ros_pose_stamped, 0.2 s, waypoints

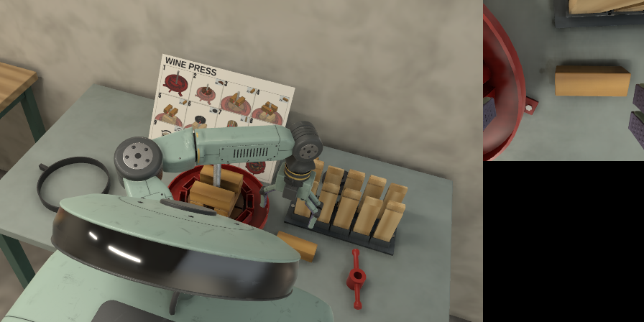R 655 -55 123, -6 1 -100, -5 -100 -1, 120. Base. Camera -93 -124 1068, 67 18 -72, 32 -95 6
pose: {position: {x: 0.6555, y: -0.0551, z: 0.1228}, orientation: {x: -0.999, y: 0.027, z: 0.031, w: 0.005}}
gripper: {position: 0.1200}
base: {forward: 0.0000, left: 0.0000, turn_left: 0.000}

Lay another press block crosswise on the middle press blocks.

pose: {position: {x: 0.6363, y: -0.0961, z: 0.0716}, orientation: {x: -0.999, y: 0.031, z: 0.012, w: 0.000}}
base: {forward: 0.0001, left: 0.0008, turn_left: 0.000}
